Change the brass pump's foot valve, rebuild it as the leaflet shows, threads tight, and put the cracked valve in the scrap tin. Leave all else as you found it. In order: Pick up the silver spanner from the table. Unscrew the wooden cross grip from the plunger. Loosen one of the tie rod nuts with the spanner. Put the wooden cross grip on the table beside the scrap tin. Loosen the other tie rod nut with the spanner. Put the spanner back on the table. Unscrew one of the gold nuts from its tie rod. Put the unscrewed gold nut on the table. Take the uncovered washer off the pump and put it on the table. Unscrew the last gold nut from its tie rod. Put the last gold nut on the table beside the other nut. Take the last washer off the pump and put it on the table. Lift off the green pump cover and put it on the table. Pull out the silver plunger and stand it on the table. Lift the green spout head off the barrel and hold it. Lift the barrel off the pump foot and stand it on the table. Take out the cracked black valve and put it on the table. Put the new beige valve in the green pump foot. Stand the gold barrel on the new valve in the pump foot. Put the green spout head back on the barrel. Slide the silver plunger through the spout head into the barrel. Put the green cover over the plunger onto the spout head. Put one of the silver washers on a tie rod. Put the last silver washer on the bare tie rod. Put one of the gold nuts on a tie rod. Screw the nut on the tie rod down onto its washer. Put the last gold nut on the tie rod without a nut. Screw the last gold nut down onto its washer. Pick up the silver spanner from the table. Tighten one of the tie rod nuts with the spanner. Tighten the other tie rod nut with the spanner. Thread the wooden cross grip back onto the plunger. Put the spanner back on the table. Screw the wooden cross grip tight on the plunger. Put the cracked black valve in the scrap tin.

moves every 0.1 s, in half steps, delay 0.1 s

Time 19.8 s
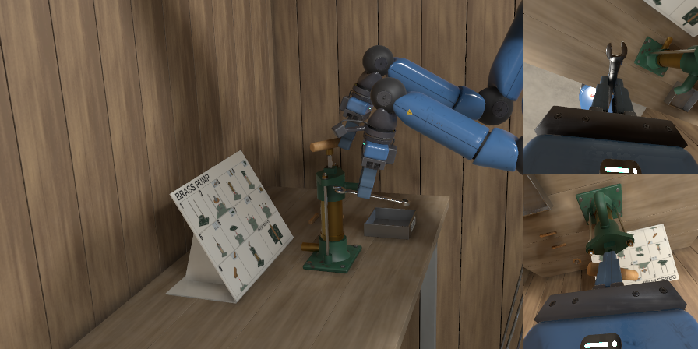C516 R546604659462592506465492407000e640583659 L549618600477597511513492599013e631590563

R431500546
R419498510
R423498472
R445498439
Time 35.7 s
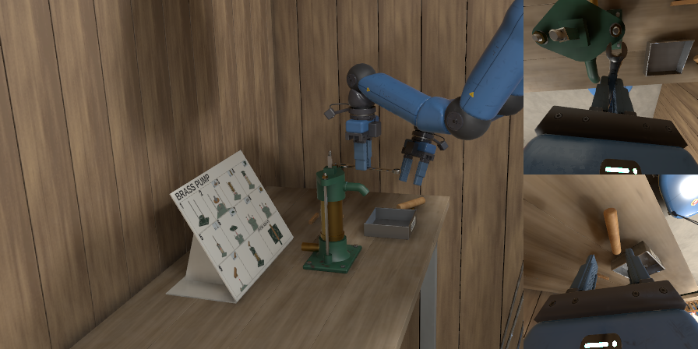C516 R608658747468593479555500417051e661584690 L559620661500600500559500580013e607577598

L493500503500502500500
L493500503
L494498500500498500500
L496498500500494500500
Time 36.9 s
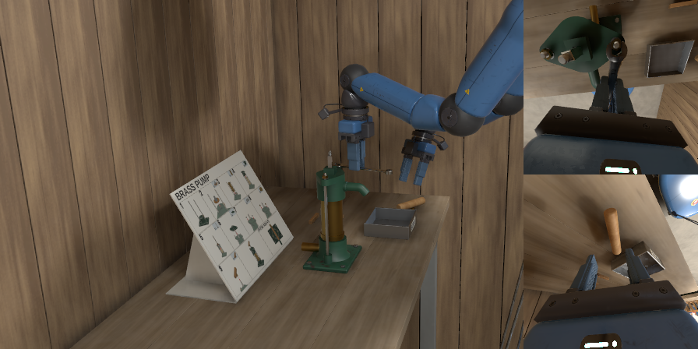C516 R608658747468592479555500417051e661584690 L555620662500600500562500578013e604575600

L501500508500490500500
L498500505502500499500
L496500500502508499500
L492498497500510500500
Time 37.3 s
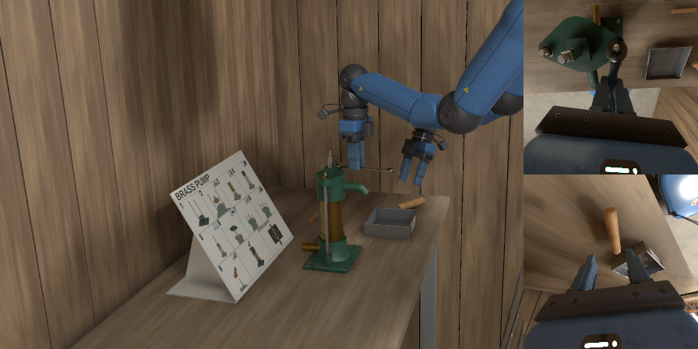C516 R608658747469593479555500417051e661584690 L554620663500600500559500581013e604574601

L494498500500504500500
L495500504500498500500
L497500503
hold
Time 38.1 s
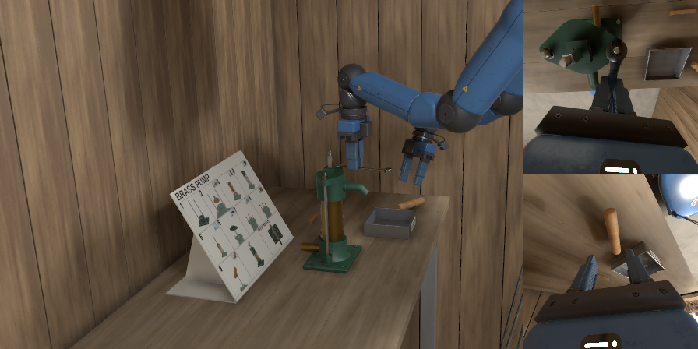C516 R608658747468593479555500417051e661584690 L554620663501600499556500583013e603573602

L507500519501464502500
L506500521501460502500
L504500522500458500500
L504498522500458500500
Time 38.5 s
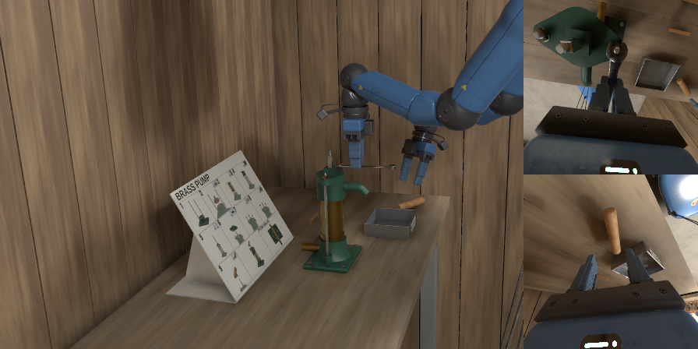C516 R608658746468593479555500417051e661584690 L555620666500600499534501594013e603572604

L502500521500458500500
L499500524502454499500
L498500527502450499500
L495500526501448502500
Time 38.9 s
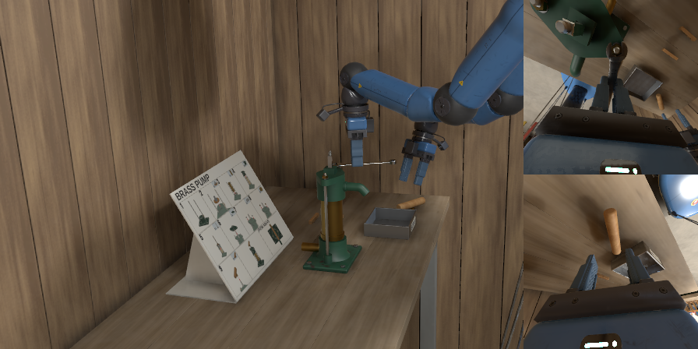C516 R608658747468592479555500417051e661584690 L556620671501600500501500600013e602570607

L494500524501454502500
hold
L500498500502502499500
L504498500
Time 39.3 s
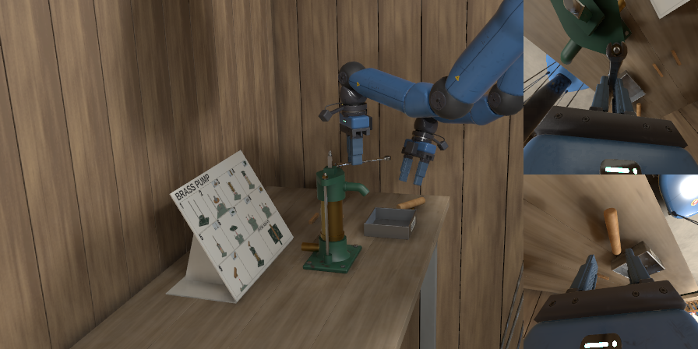C516 R608658747468592479555500417051e661584690 L556620675500600499476501597013e601567610

L510498504500504500500
L519498510
L522500513
L519500510
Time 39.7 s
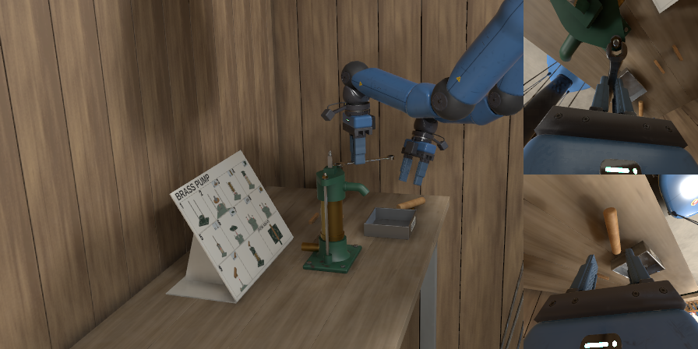C516 R608658747469593479555500417051e661584690 L558620676500600500478500598013e602568610

L513498506
L507498501
L503500501
hold
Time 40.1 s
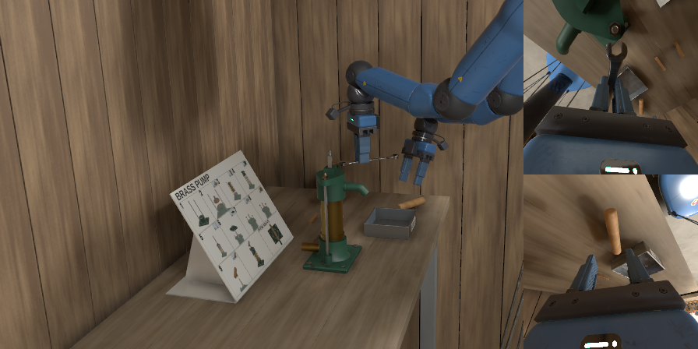C516 R608658747468592479555500417051e661584690 L561620677500600500479500598013e604568610

hold
L505492502
L508484503500498500500
L500472504498488501500
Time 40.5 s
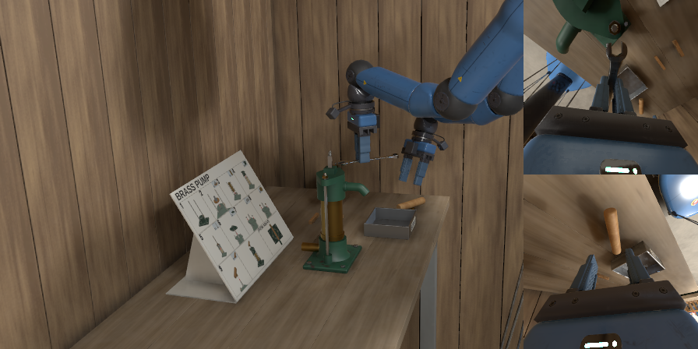C516 R608658747469593479555500417051e661584690 L561619678500600500479500598013e604568611

L486462503496474501500
L468450500493456505500
L448444495492438507500
L433446488495426509500
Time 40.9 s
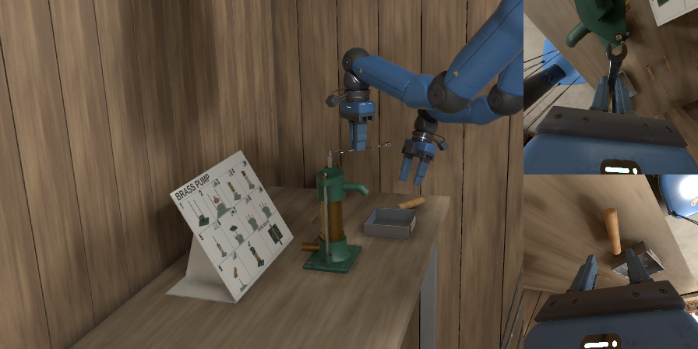C516 R608658747468592479555500417051e661584690 L557610678498600496454503589013e602565614

L423456479495420509500
L417472471499416507500
L414488463501410508500
L418506462505408507500
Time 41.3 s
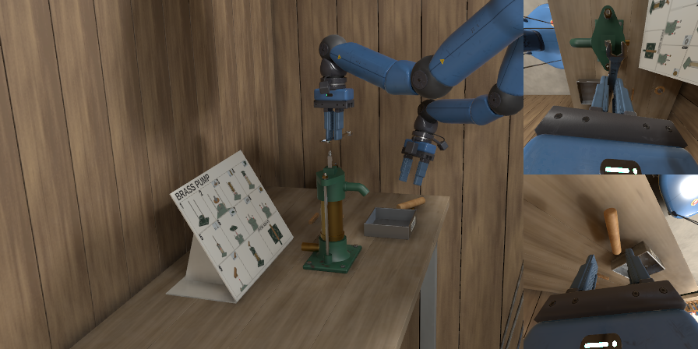C516 R608658747468592479555500417051e661584690 L539602673497600492411501545013e592556616

L423518464507410506500
L433530467509410505500
L440534468510410504500
L445538470510412503500
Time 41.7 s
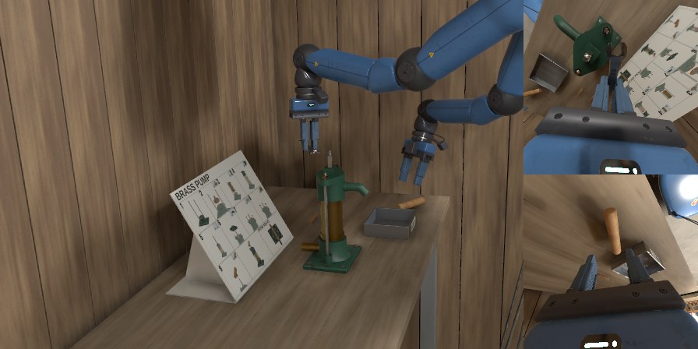C516 R608658747468593479555500417051e661584690 L523607665498600495403496478013e583551613

L450538473509416501500
L461536477506428500500
L475530482506444500500
L492522486504466499500
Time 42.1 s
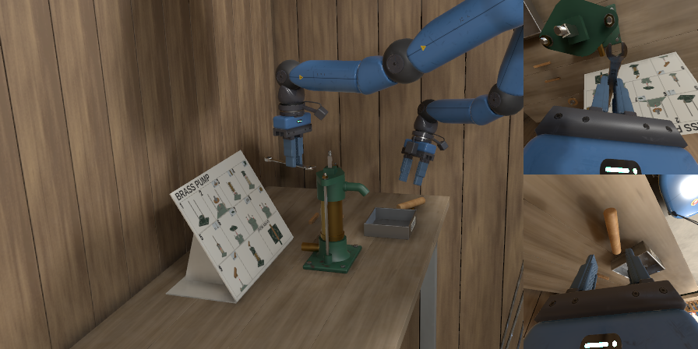C516 R608658747468593479555500417051e661584690 L513615660499600499431499427013e576546610

L506518489500482500500
L513512490500492500500
L517510493
L511504496
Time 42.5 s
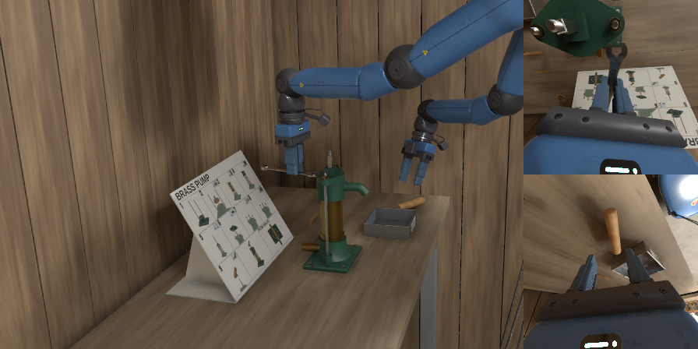C516 R608658747468593479555500417051e661584690 L514619657500600500442500419013e576549608

hold
hold
hold
hold
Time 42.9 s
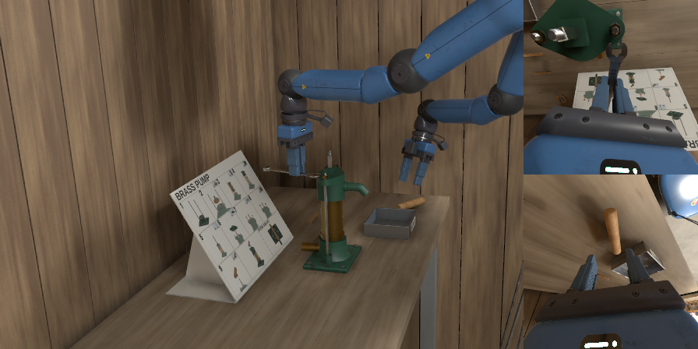C516 R608658747468593479555500417051e661584690 L515620657500600500441500419013e577551607

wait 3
L502500499
L506500498
L509500496498498501500
L509498496
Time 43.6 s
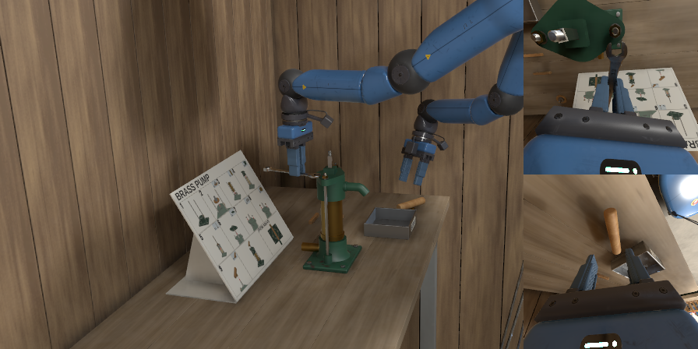C516 R608658747468593479555500417051e661584690 L516620657500600500441500419013e578552607

L509498496
L507498497500496500500
L506500500500492500500
L506500500502502499500
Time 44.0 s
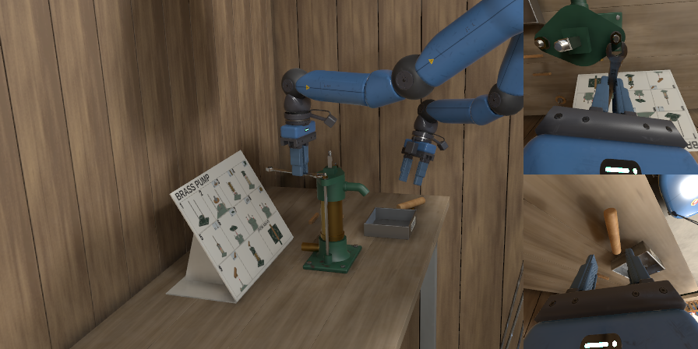C516 R608658747468593479555500417051e661584690 L518620656499600500443499418013e580554606

L508500499502512499500
L509500501500512500500
L510500503
L507498501500500500500
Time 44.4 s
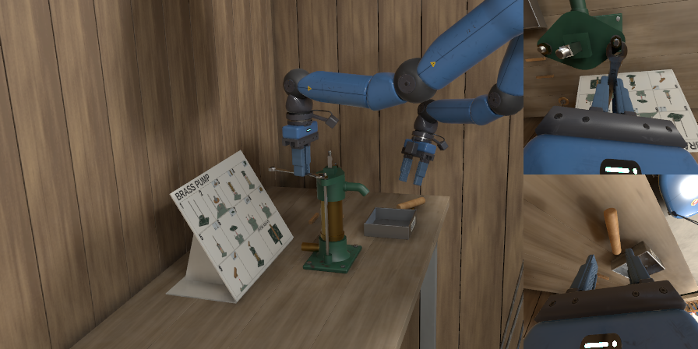C516 R608658747468593479555500417051e661584690 L519620656500600500439500421013e581556606

L503498497500492500500
L501498493500488500500
L500498489500488500500
L501500493
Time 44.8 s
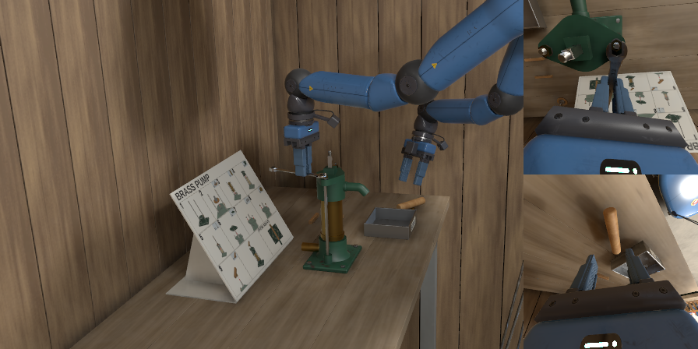C516 R608658747469593479555500417051e661584690 L520620656500600500442500418013e582557605

L506500498500502500500
L509500501500508500500
L511500500
L508498499
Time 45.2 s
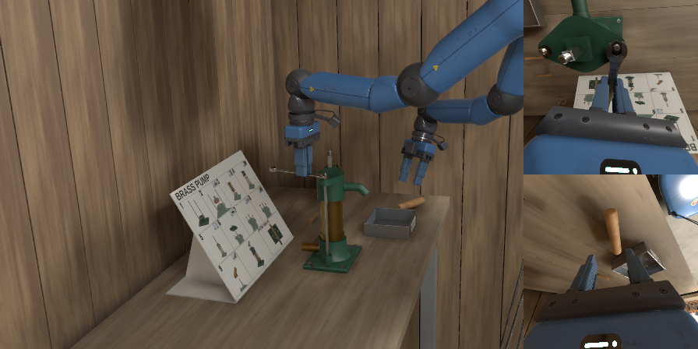C516 R608658747469593479555500417051e661584690 L520620655500600500442500419013e582558604

L506498498500498500500
hold
hold
L506500498499500498500
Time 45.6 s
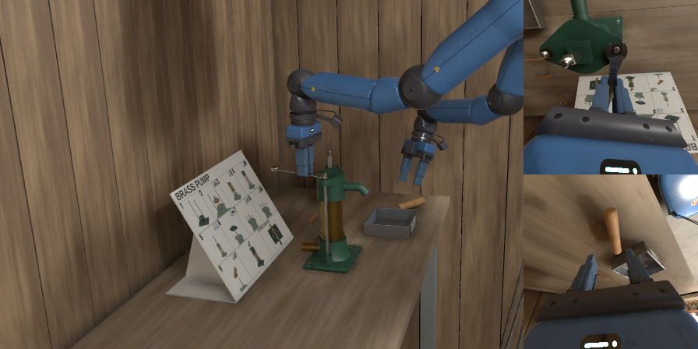C516 R607658747469593479555500417051e661584690 L521620655499600500442500419013e583559604

hold
hold
L504498494499492498500
L498498490500482500500
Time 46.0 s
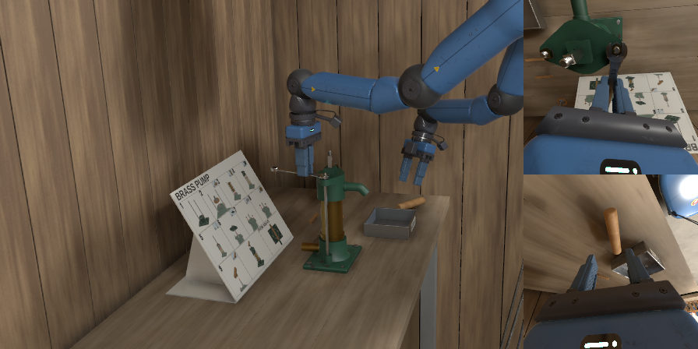C516 R608658747469593479555500417051e661584690 L521620655499600500442500419013e583559604

L497498486500472500500
L495498483498462501500
L496498480500458500500
L495498478499456498500
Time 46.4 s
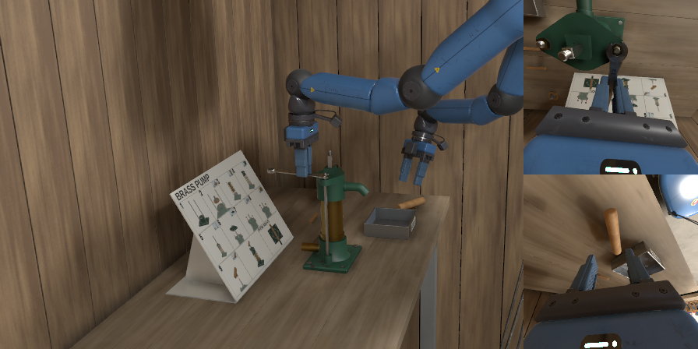C516 R608658747469592479555500417051e661584690 L520620653499600500456500410013e583560603

L498498479499458498500
L500498478498460501500
L502498478498456501500
L503498475499450498500
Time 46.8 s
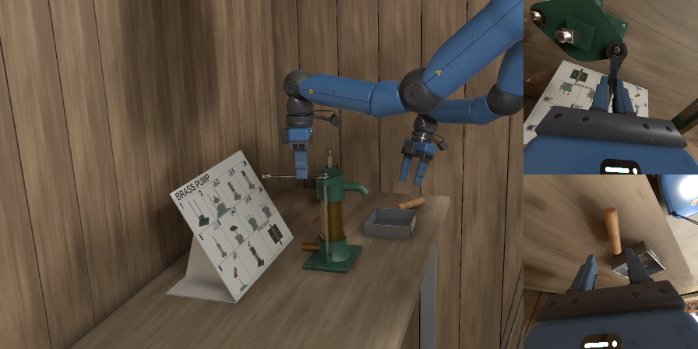C516 R608658747469593479555500417051e661584690 L518620649499600500485500401013e583561601

L507500474499448498500
L507498475500448500500
L507498484500466500500
L504498499500494500500
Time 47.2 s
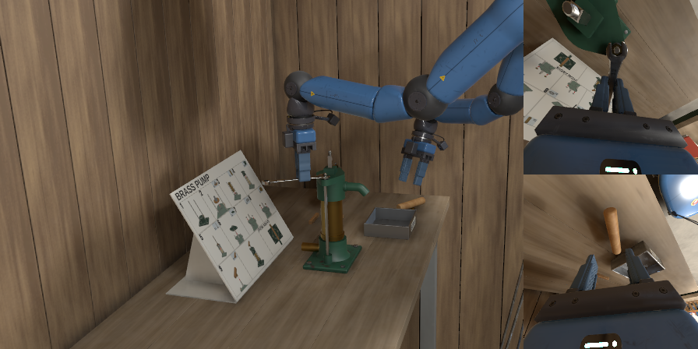C516 R608658747469593479555500417051e661584690 L519620644500600500524500403013e584565597

L499498503498508501500
L493498499
L486498493
L480498487
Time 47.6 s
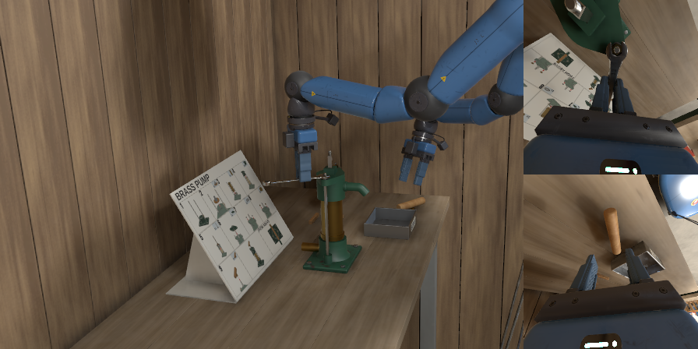C516 R608658747468593479555500417051e661584690 L519620643499600499525499403013e584564597

L478498487
L483500490
L491500495
hold
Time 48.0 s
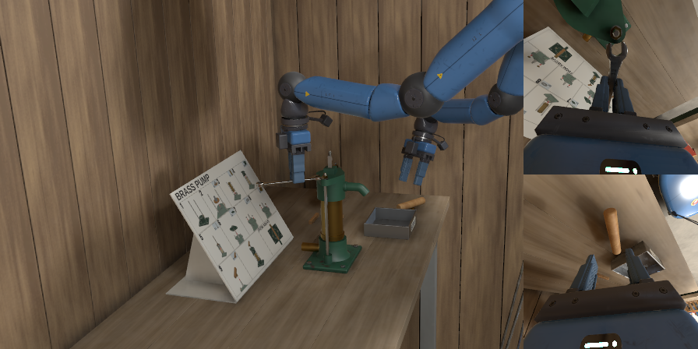C516 R608658747468593479555500417051e661584690 L514620641499600499525499403013e581562597

hold
L500496500
L496492495
L492488490500498500500
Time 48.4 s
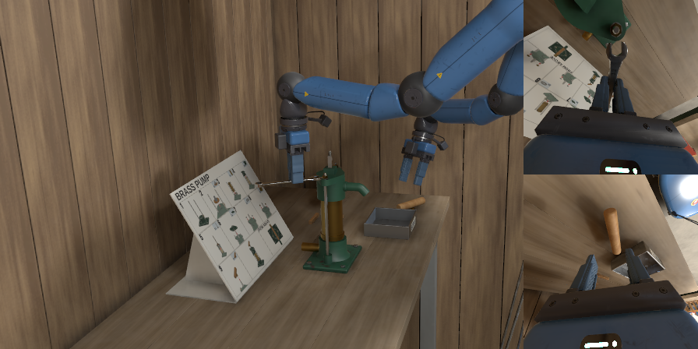C516 R608658747468592479555500417051e661584690 L514620641499600499525499403013e581562597

L493496477502492499500
L498512462502484499500
L509536447500476500500
L520556438500470500500
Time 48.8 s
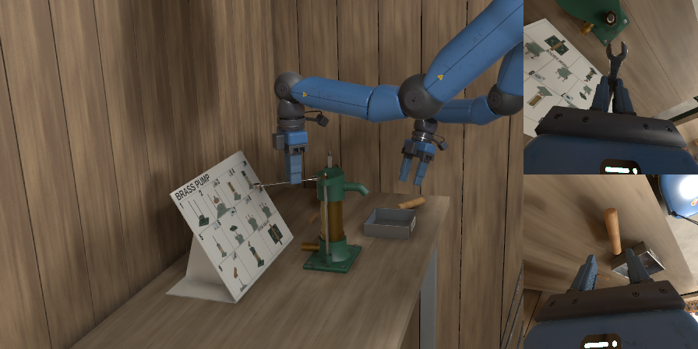C516 R608658747469593479555500417051e661584690 L513620636500600500531500405013e581564594

L527568433500466500500
L528572430500464500500
L528572430500464500500
L528574430500464500500
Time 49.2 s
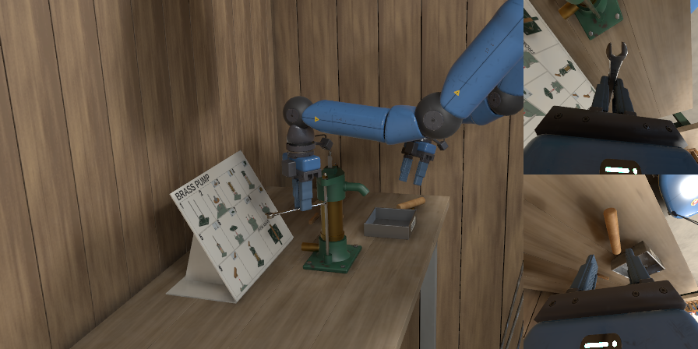C516 R608658747468592479555500417051e661584690 L518634622500600500553500415013e589573585

L529574432498464501500
L529574432498464501500
L529574432500464500500
L529574432500464500500
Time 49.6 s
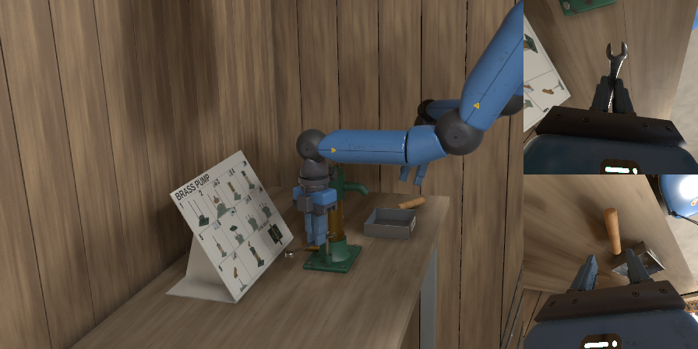C516 R608658747468593479555500417051e661584690 L524650606500600499575500433013e597580577

L528574435500466500500
L526572440500468500500
L520566453500476500500
L511556470499484503500
